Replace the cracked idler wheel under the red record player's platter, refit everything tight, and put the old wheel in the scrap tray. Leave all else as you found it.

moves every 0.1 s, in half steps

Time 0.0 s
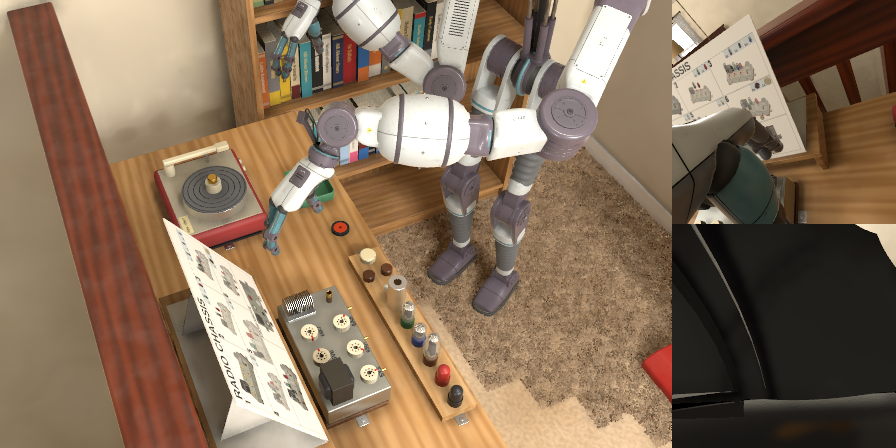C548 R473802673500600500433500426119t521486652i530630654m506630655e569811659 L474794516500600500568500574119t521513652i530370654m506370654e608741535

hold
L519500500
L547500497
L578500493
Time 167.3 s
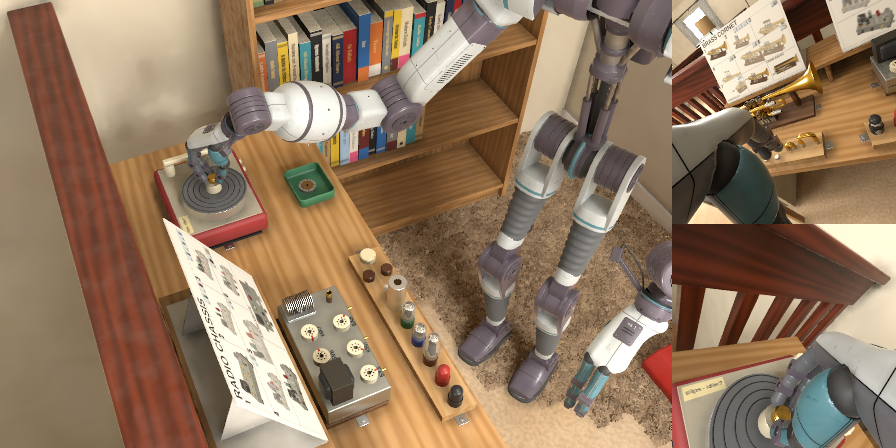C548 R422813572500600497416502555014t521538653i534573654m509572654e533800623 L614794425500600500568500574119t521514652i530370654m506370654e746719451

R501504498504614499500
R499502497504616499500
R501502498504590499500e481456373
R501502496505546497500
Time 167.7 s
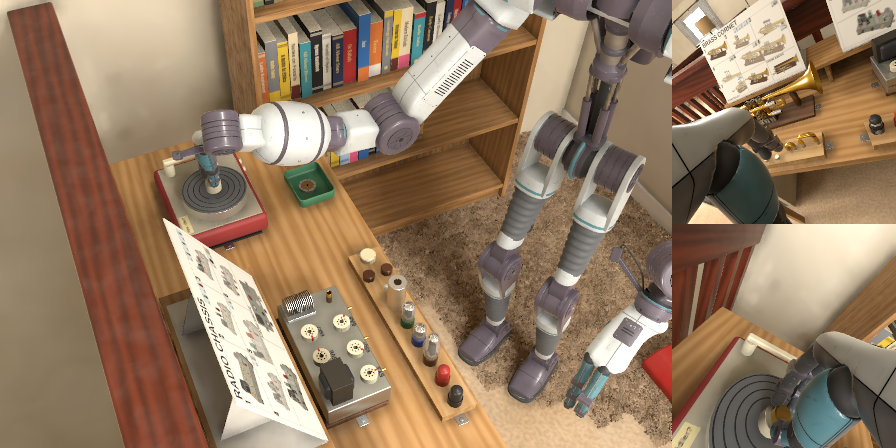C548 R422813572500600498471502596014t520539653i534573654m509573654e529793597 L614794424500600500568500574119t521514652i530370654m506370654e746719451

hold
hold
hold
R500502500502498501500t501507499i499496499m500497499e507504492
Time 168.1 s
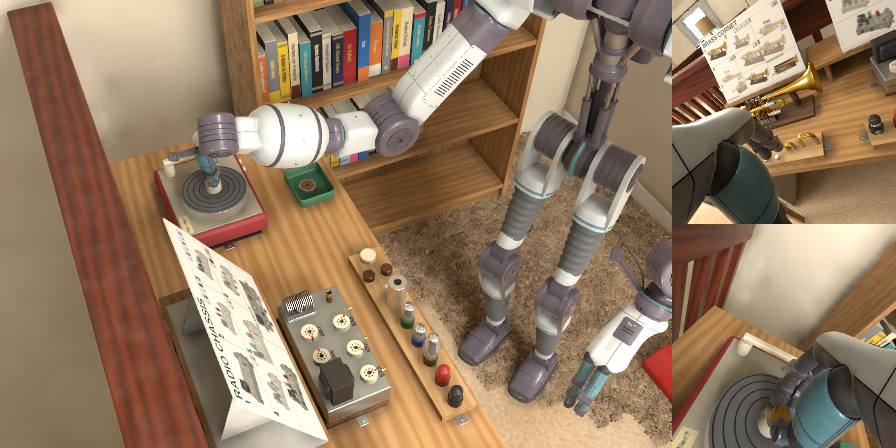C548 R422813572500600499473501596014t521539653i534573655m509573654e528791593 L614794425500600500568500574119t521514652i530370654m506370654e746719451

R500502500502496501500t499500500i500499500m500500501e510506489
R501502498500494500500t500500499i500501500m500501500
R500502500500488500500t500500499
R500504500500472500500t500499500i500501500m500501500
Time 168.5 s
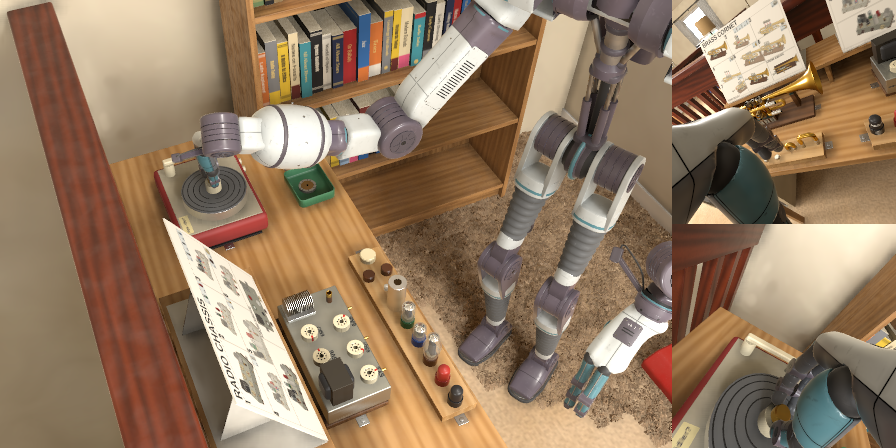C548 R422813572500600500466500594017t521537652i534575655m509574654e530792593 L614794424500600500568500574119t521514652i530370654m506370654e746719451

R500502500500450500500t500499500m500502500
R500502500500424500500t500495501i500505500m500506500
R498500499500402500500t500492500i500511499m500511499
R500500500500390500500t501494500i500509499m500510500e524534624
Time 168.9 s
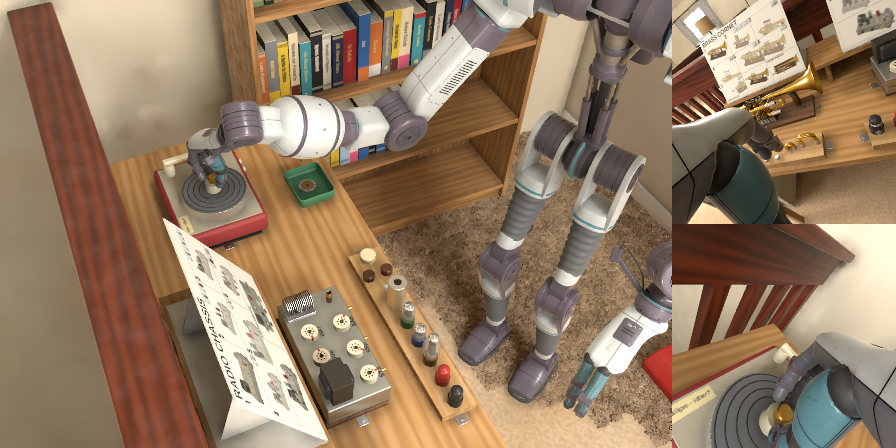C548 R422813571501600501419500559032t521531653i534583654m509583654e535800607 L614794424500600500568500574119t521514652i530370654m506370654e746719451

R499498502498388499500t501498500i500505500m500505500
R501500503496388499500m500500501
R499498502496388499500
R499500502496388499500
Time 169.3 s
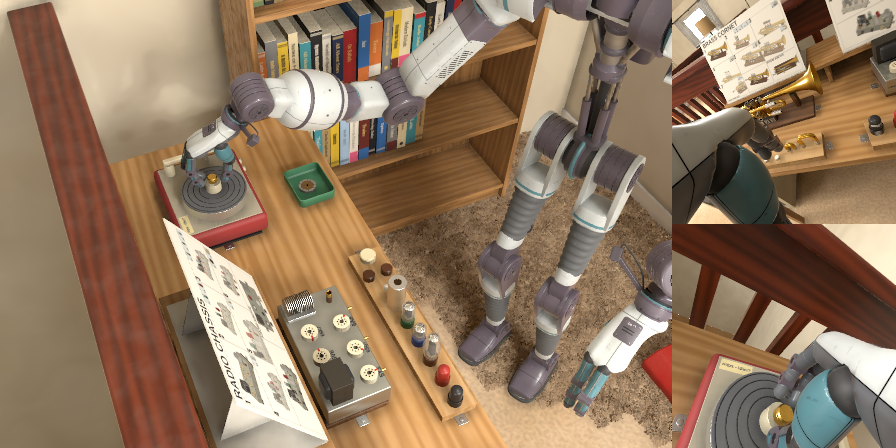C548 R423813571501600502400501492035t521530653i534586655m509585655e536801632 L614793425500600500568500574119t521514652i530370654m506370654e746719451

R499500502496388499500
R499500502494390498500
R497498501495394496500
R497498503495394496500e441438531
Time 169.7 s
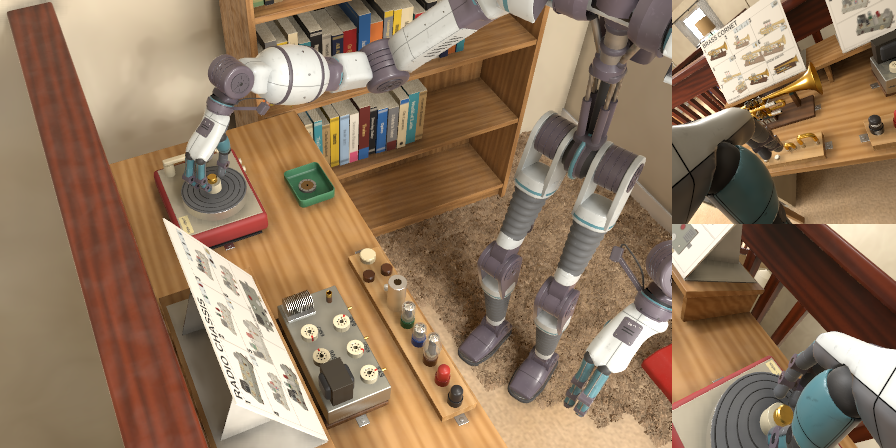C548 R423813571500600502443502418035t521531653i534585655m509585655e527791650 L614793425500600500568500574119t521514652i530370654m506370654e746719451

R497498503497394497500
R497498501497392497500
R497496501499390496500e422428451
R497496501499390496500
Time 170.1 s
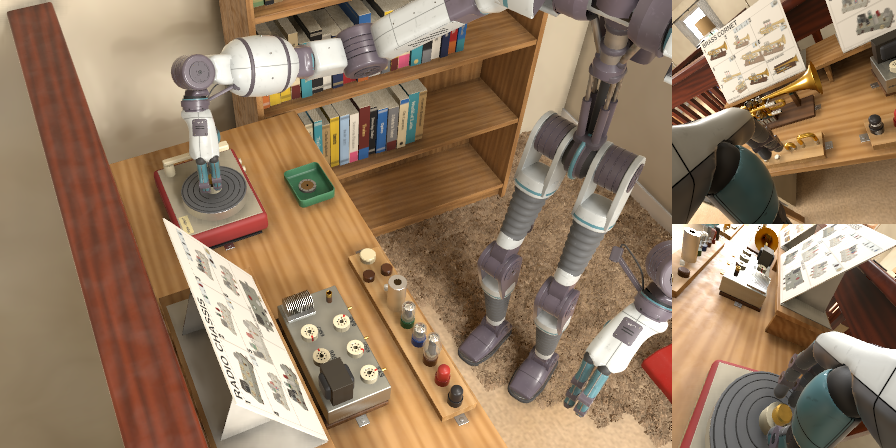C548 R423813572499600501519501402035t521531653i534585655m509585655e513777647 L614794425500600500568500574119t521514652i530370654m506370654e746719451

R498496499499392496500
R497496501501394496500
R499494502501394496500
R500494500503420497500
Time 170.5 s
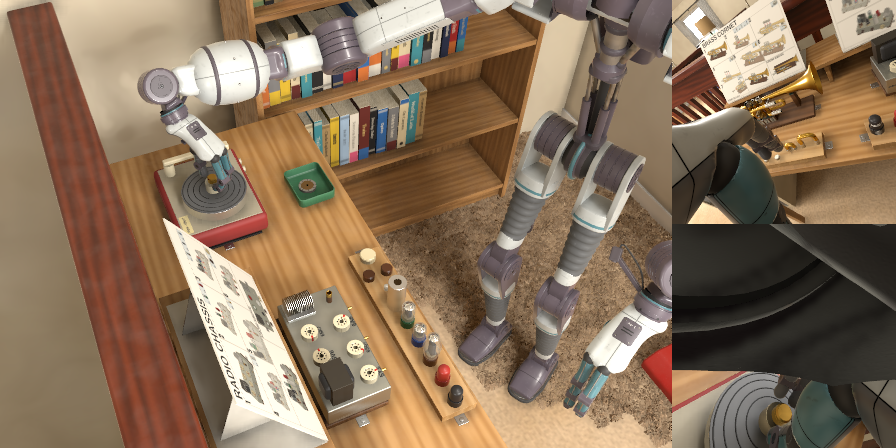C548 R422813571500600498581499441035t521531653i534585655m509585655e499761630 L614794424500600500568500574119t521514652i530370654m506370654e746719451

R500494500503462497500
hold
hold
Rm500499500
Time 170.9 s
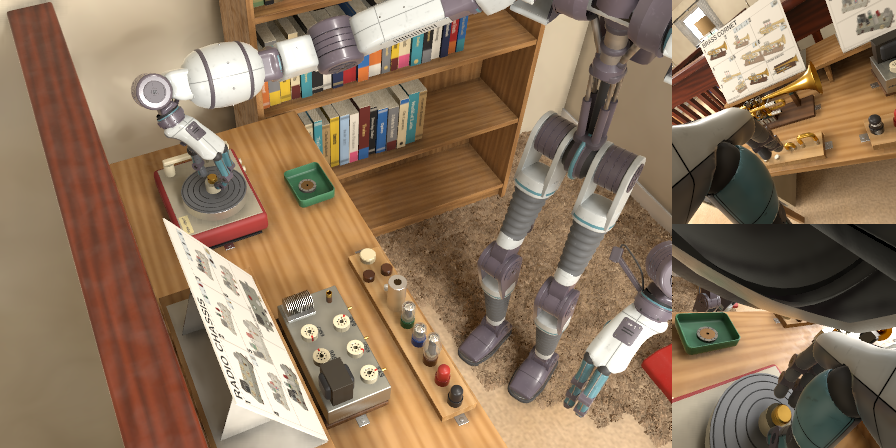C548 R423812572501600499586499449035t521531653i534585655m509585655e496757625 L614794425500600500568500574119t521514652i530370654m506370654e746719451

Rt500503500i500496500m500496500
Rt500505500i500495500m500495500
Ri500495500m500495500
Rt500504500i500495500m500494500
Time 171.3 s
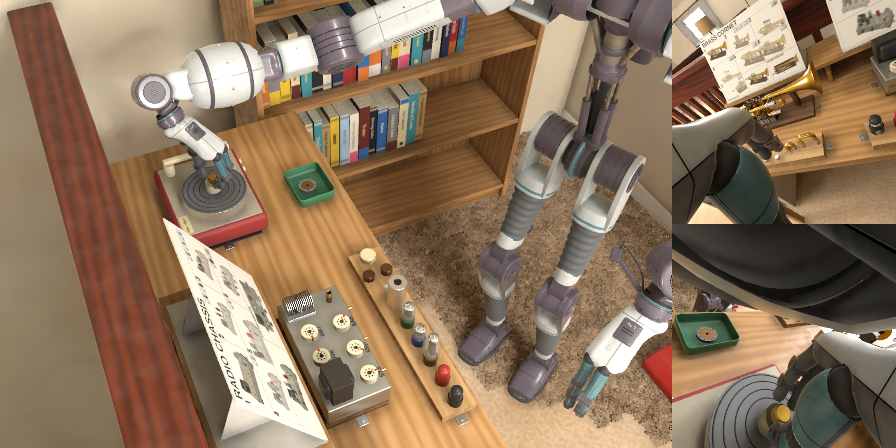C548 R422812571501600500586499449026t522535653i534581655m509580655e496757625 L614794424500600500568500574119t521514652i530370654m506370654e746719451

Rt500503500i500495500m500495500
Rt500503500i500495500m500494500
Rt500499500i500494500m500494500
Ri500494500m500499500
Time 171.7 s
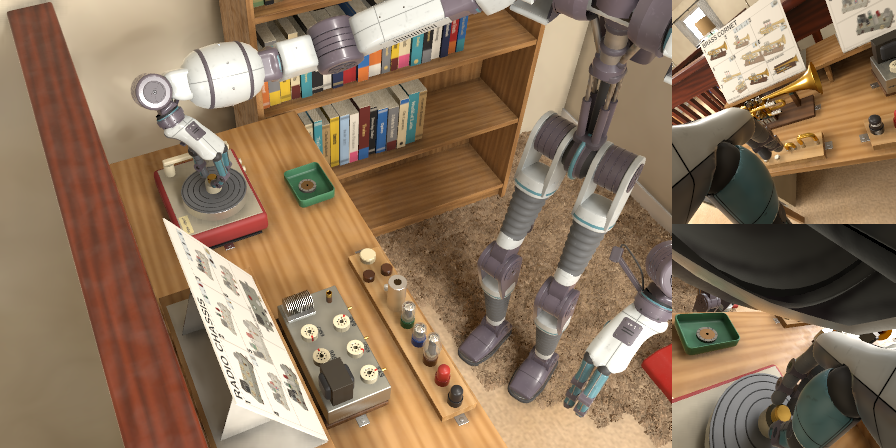C548 R423812571501600500586499449018t521536653i534574655m509574656e496756625 L614794425500600500568500574119t521514652i530370654m506370654e746719451

Rt500501500i499499500m500498499
Rt501508499i499497499m500496498
R497500501t501514497i499495498m500493497
Rt501512497
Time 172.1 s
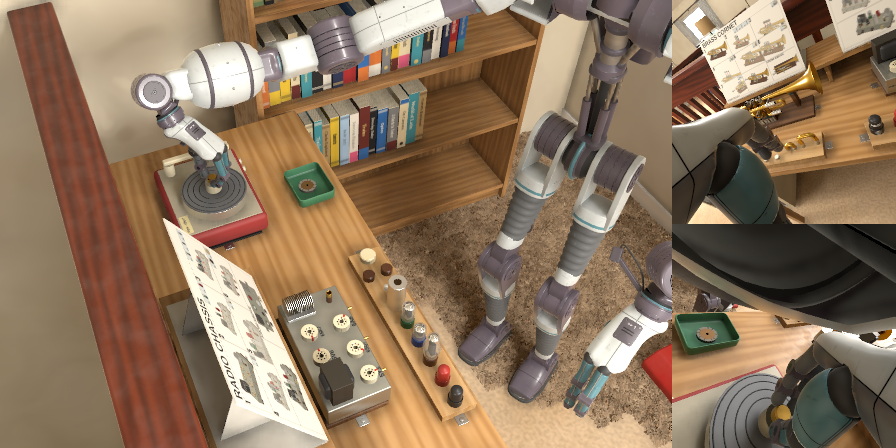C548 R422812571501600500586499449015t522538653i534573655m509573655e496756625 L614794425500600500568500574119t521514652i530370654m506370654e746719451

R500500500499514502500t501512497i499493497m500492497
R500500500499536502500e511516548
R499502502499562502500i498493498e521524581
R499502502498586499500t501513496i498493498
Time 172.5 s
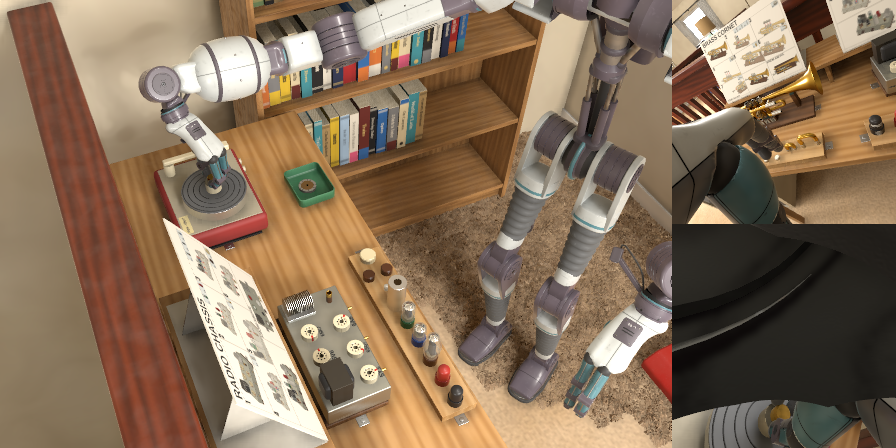C548 R422812571500600501565501424015t522538653i534573655m509573655e498759634 L614793424500600500568500574119t521514652i530370654m506370654e746719451

R499502502497598501500t501516495i498491497m499491496
R500504500497602501500
R501502498497604501500e569564589
R501502498495604503500t501517495e580584550
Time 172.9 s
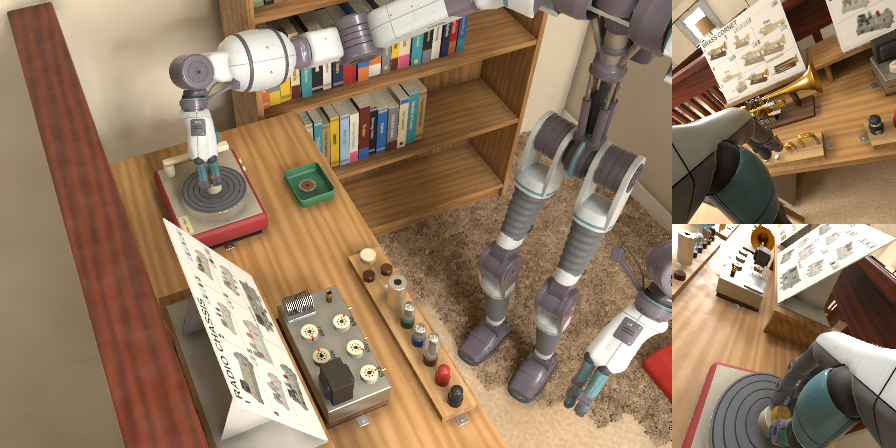C548 R422812571501600501497501400014t522538653i534572654m509572654e510771653 L614794425500600500568500574119t521514652i530370654m506370654e746719451

R500502500497604503500e582586527
R500502500497602503500
R501502498499600504500e562560504
R503502499499600504500
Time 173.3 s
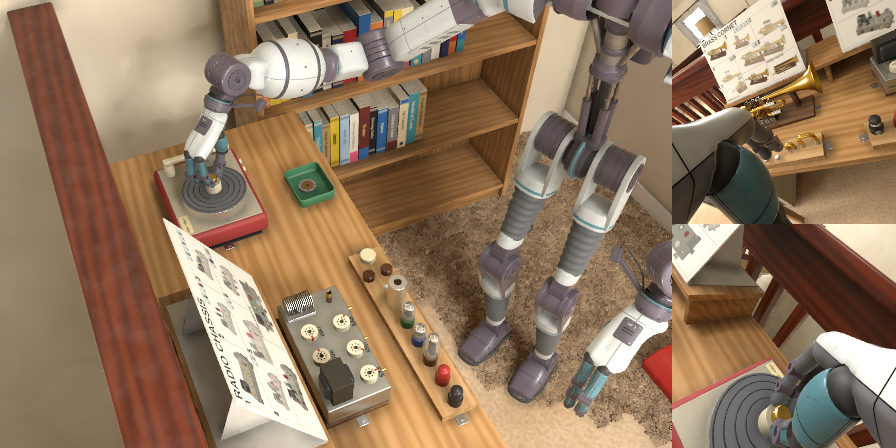C548 R422813572501600500431501428014t521538653i534572654m509572654e524786656 L614794425500600500568500574119t521514652i530370654m506370654e746719451

R501502498499602502500
R501502498501606503500
R501502498501610503500
R501502496501614503500
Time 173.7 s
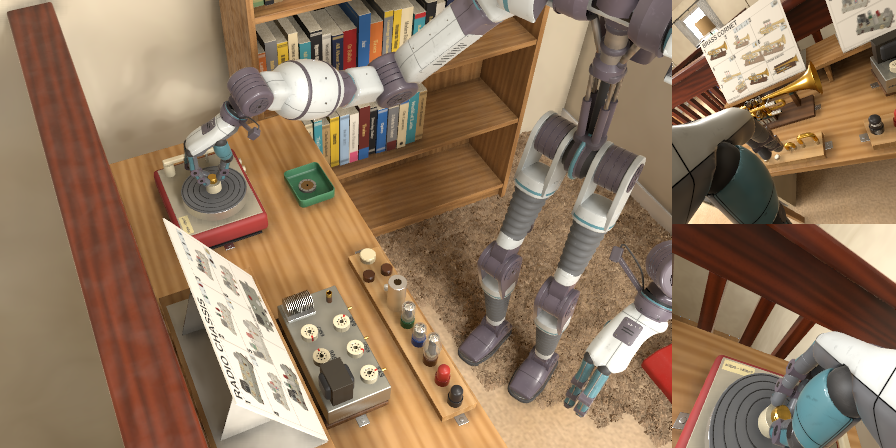C548 R422813572501600498400501496014t521538653i534572654m509572654e532796643 L614794425500600500568500574119t521514652i530370654m506370654e746719451

R501500496504614501500
R501500496504614501500
R501500496504614501500
R501500498504614499500
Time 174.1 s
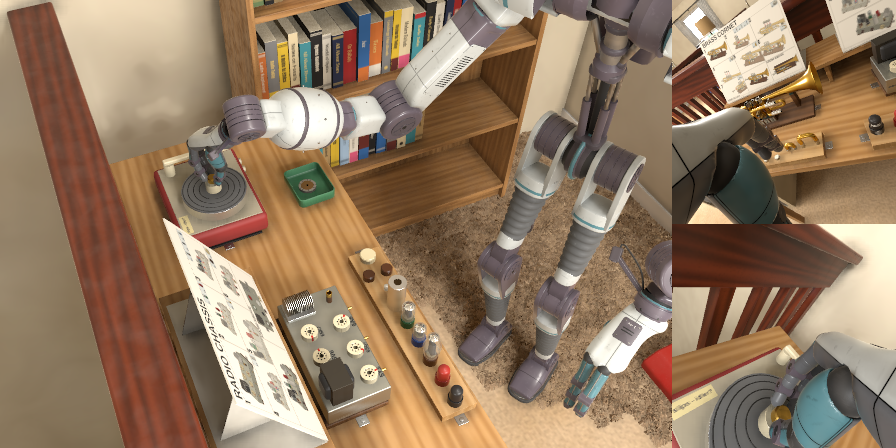C548 R422813572500600498429502571014t521538653i534572654m509572654e532799617 L614794425500600500568500574119t521514652i530370654m506370654e746719451

R501500498504614499500
R501500496504590499500e480456377
R501500496504546499500
hold
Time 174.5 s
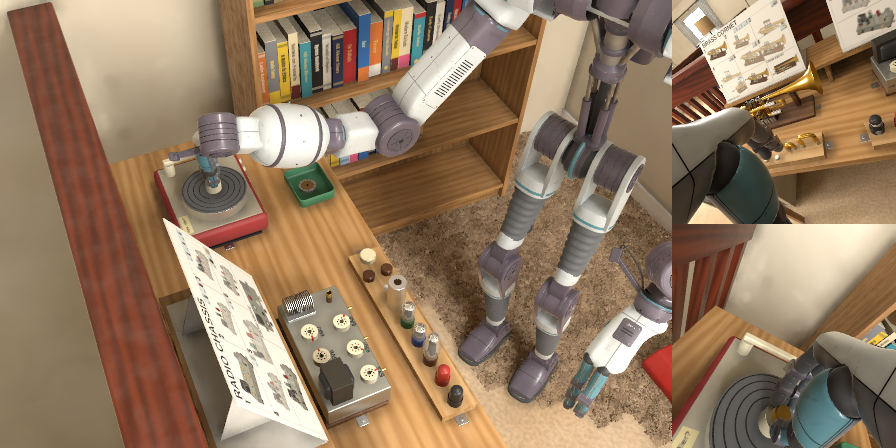C548 R422813572500600499473501596014t521538653i534572654m509572655e529792594 L614794424500600500568500574119t521514652i530370654m506370654e746719451

R501500498
Rt501514496i498493498m499492497
Rt501507498i499497499m500496498e503500492
R501500498500498500500t500501500i500499500m501500500e506502487
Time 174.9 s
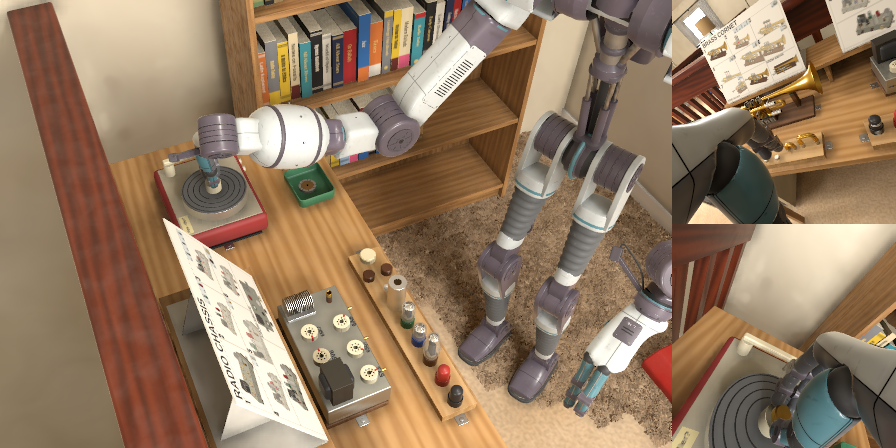C548 R422813572500600500473500596014t521538653i534573655m509573655e529791593 L614794425500600500568500574119t521514652i530370654m506370654e746719451

R501500498500494500500t500499500i501500500m500501500e510504491
R501500498500490500500i500500499
R500500500500480500500t500499500i499500500m500500499
R500502500500464500500t500499500i499501500m500501500
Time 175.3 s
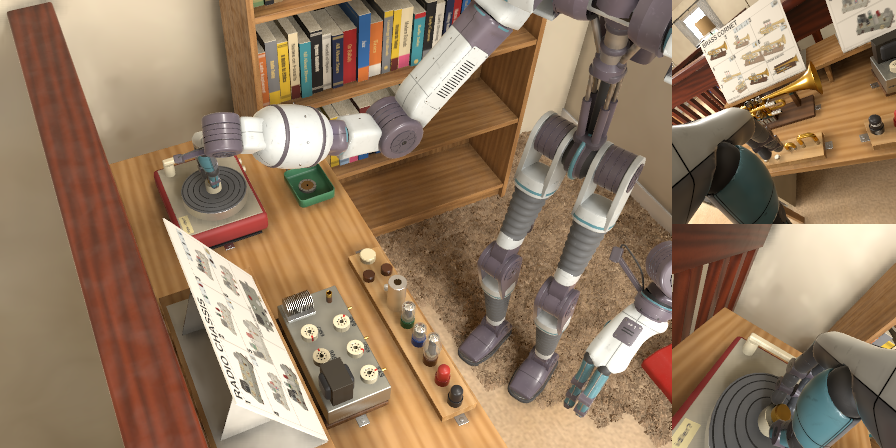C548 R423813572500600500462500593018t521537653i534575655m509575655e530793593 L614794425500600500568500574119t521514652i530370654m506370654e746719451

R498500499500438500500t500495500i500504500m500505500
R498500499500414500500t500492500i500511499m500512499
R500502500500398500500t500494500m500512499e527538615
R501500503498392499500t500498500i499505500m500506500
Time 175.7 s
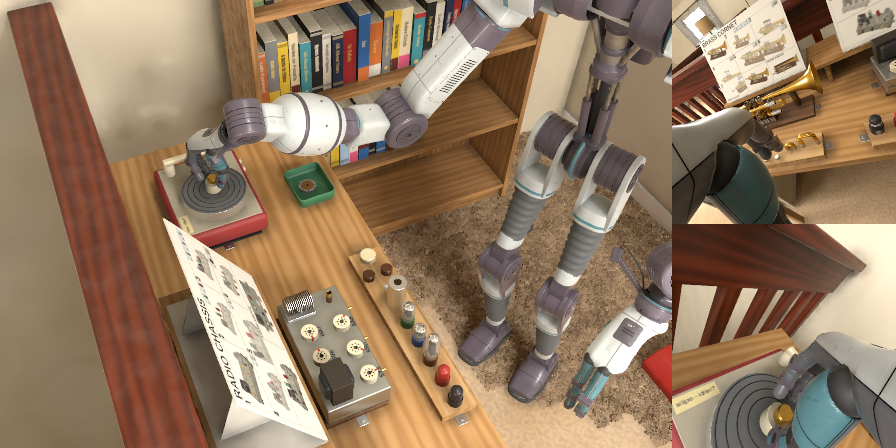C548 R422813571501600501414500552036t521530653i534585654m509587654e535800610 L614794424500600500568500574119t521514652i530370654m506370654e746719451

R501500503498392499500m500500501
R499500502496392499500m500498500
R499502502496392499500
R499498502496392499500
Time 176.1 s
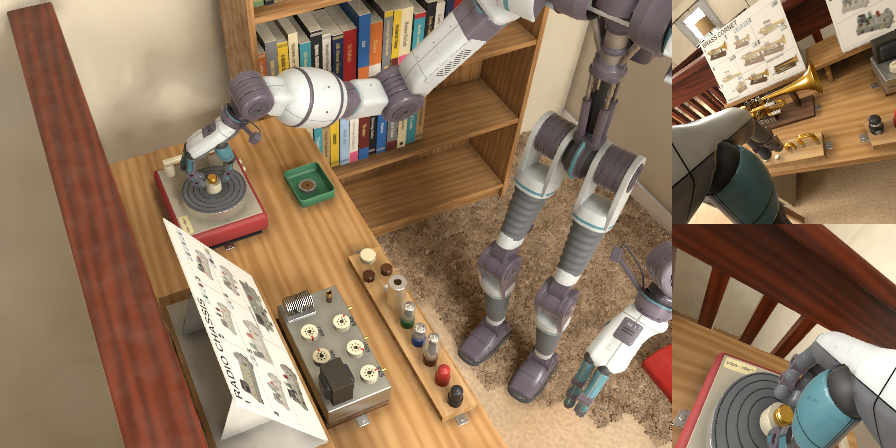C548 R423813571500600502403501476035t521530653i533585655m509585654e535800634 L614794424500600500568500574119t521514652i530370654m506370654e746719451

R499498504496392499500
R497500503494392498500
R497500503495394496500
R497500503497394497500e437438523
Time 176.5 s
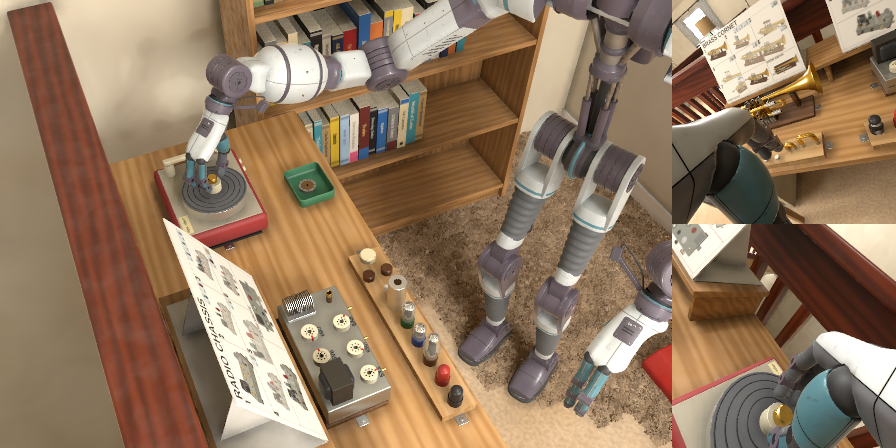C548 R423813571499600502440501420035t521530653i533585655m509585654e526789651 L614794425500600500568500574119t521514652i530370654m506370654e746719451

R497498501497392497500
R500498500497392495500
R497496501497392495500e421428446
R497496503499392496500
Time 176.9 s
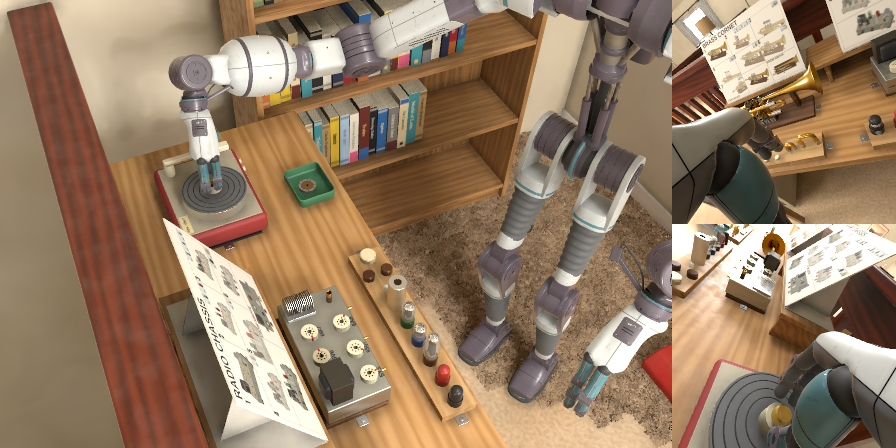C548 R423813571499600500523500403035t521530653i533585655m509585654e512776647 L614794425500600500568500574119t521514652i530370654m506370654e746719451

R499498502501392496500
R497494501501394496500
R499494502501416496500
R500494500503458497500
